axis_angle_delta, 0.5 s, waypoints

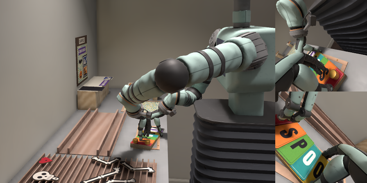R 358 -21 8, 2 0 -100, 99 -16 2, 81, tips 12 -7 104, 17 87 105, 3 86 105. L 381 114 52, 0 0 -100, 37 93 0, 31, tips 12 -17 104, 20 -61 106, 6 -61 105. Base. Camera 317 1202 505, 8 -97 -25, -100 -9 2

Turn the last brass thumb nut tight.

right position: -0.1 0.0 -0.2; rotation: -0.11 0.13 0.99 0.5; gripper: 6.6; thumb: -0.3 1.7 0.3; index: 0.1 -1.6 0.3; middle: 0.0 -0.3 0.1
left position: -1.1 0.2 0.0; rotation: -0.01 0.00 1.00 45.8; gripper: 3.1; thumb: 0.0 0.0 0.0; index: 0.0 0.0 0.0; middle: 0.0 0.1 0.0
base: 0.0 0.0 0.0
